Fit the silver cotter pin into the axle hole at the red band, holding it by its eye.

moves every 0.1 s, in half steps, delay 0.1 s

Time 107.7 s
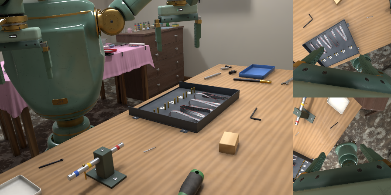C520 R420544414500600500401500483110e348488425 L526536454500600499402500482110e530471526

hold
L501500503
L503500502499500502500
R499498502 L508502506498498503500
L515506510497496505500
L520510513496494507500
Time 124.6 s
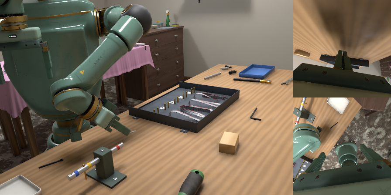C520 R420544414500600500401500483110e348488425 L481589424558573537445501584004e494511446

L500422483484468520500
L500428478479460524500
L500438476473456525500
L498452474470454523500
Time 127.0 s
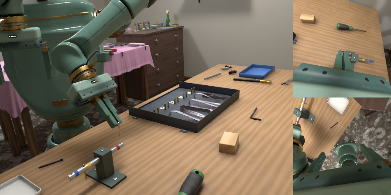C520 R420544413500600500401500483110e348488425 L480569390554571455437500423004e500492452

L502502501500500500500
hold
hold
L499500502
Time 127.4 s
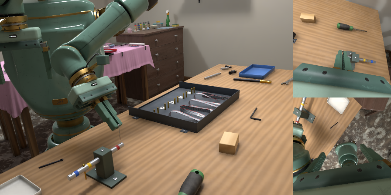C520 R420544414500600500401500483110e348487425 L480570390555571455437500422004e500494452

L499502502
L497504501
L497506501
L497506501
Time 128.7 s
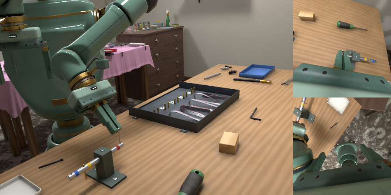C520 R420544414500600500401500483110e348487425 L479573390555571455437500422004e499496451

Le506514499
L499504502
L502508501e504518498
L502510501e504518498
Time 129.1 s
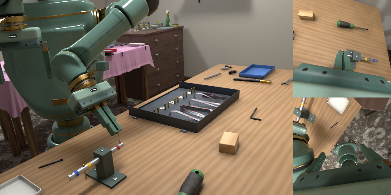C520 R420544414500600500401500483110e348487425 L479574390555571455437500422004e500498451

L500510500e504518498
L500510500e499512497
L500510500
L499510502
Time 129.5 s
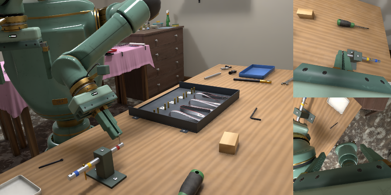C520 R420544414500600500401500483110e348487425 L479576390555571455437500422004e501501450

L499510502
L499510502
L499510502
L499510502
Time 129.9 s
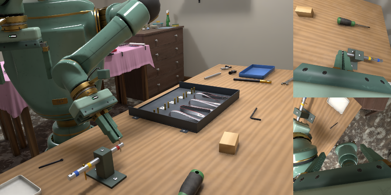C520 R420544414500600500401500483110e348487425 L479579390555571455437500422004e501502450

L500510500
L500510500
L499510502e501514498
L501508503e507518500
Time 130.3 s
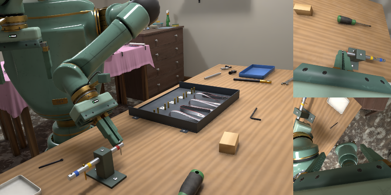C520 R420544414500600500401500483110e348487425 L479581390555571455437500422004e500504449

L500498500e502498501
Le496490499
hold
hold
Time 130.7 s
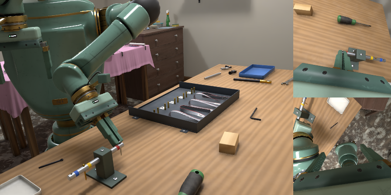C520 R420544414500600500401500483110e348487425 L479581390555571455437500422004e500504449

hold
hold
L502498501500500500512
hold
L499500502
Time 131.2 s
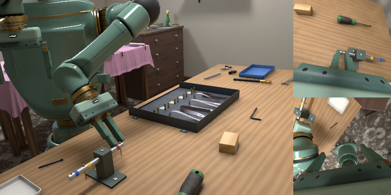C520 R420544414500600500401500483110e348487425 L479581390555571455437500422016e500504449

L499500502
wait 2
L502496501
L501488503
L501476506500500500504
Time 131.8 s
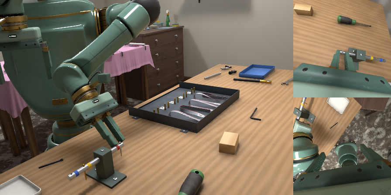C520 R420544414500600500401500483110e348487425 L479581390555571455437500422016e500504449

L509458508
L517444511498500499509
L527440518
L533442522500500500508
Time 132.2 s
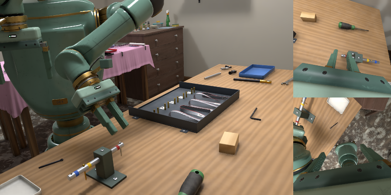C520 R420544414500600500401500483110e348487425 L482571392555570455437500423029e504499452

L536448522
L534454518501500498503
L524470514
L513482509
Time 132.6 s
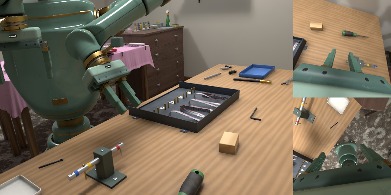C520 R420544414500600500401500483110e348487425 L489560397555570455436500423040e512492460

L507492504500498500500
hold
hold
hold
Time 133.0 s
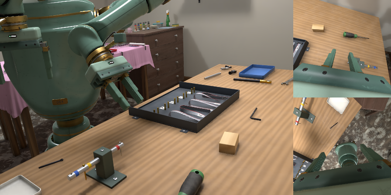C520 R420544414500600500401500483110e348487425 L491559397555570455437500422040e513490462

hold
hold
hold
hold
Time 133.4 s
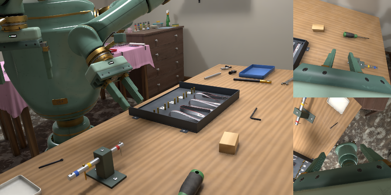C520 R420544414500600500401500483110e348487425 L491559397555570455437500422040e513490462

hold
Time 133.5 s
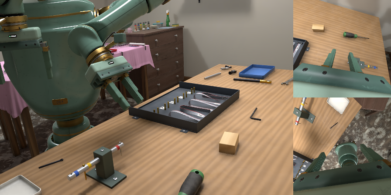C520 R420544414500600500401500483110e348487425 L491559397555570455437500422040e513490462

hold
hold
hold
L500498500
done
